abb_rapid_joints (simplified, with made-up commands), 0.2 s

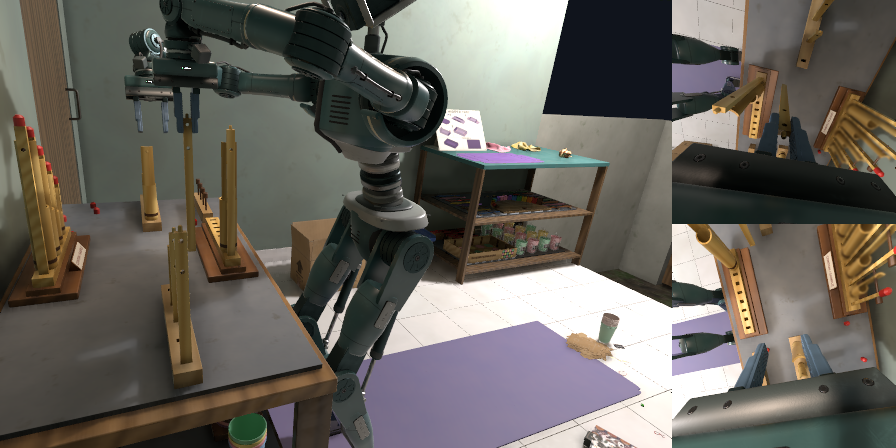R joints 87 40 -71 81 -80 94 -47, 531 -170 289, -1 34 -94, 100 1 0, 47. L joints 108 30 -90 89 -75 99 -29, 478 121 334, 0 1 -100, 100 1 0, 15. Torso joints 430. Base. Camera 563 1011 456, -40 -85 -33, -91 40 8
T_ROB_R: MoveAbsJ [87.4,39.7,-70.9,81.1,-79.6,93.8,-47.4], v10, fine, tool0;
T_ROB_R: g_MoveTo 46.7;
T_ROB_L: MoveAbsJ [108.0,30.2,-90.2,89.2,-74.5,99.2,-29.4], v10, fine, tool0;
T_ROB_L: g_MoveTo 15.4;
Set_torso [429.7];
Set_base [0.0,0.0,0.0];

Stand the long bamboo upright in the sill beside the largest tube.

T_ROB_R: MoveAbsJ [85.9,40.9,-71.2,76.9,-80.5,93.4,-53.3], v200, fine, tool0;
T_ROB_L: MoveAbsJ [108.8,25.4,-89.0,92.5,-72.6,98.5,-20.6], v300, fine, tool0;
T_ROB_L: g_MoveTo 0.1;
Set_base [-0.1,0.2,0.0];
